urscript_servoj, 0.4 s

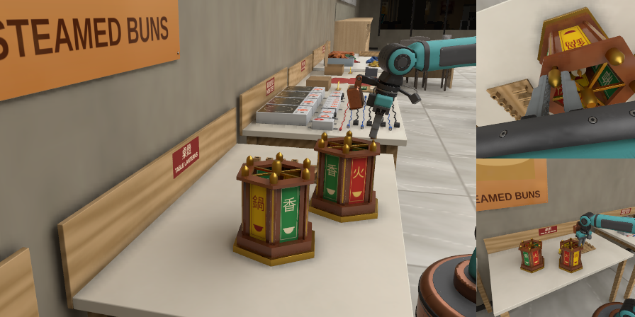R joints -23 -17 113 -5 74 23, 489 164 235, 20 0 -98, -2 100 0, 18. Camera 417 1602 580, 32 -90 -29, -94 -33 0
servoj([-0.4046, -0.3044, 1.9686, -0.0847, 1.2884, 0.4051])
rq_move(214)

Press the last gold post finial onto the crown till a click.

servoj([-0.4031, -0.3044, 1.9906, -0.0848, 1.2660, 0.4054])
rq_move(255)
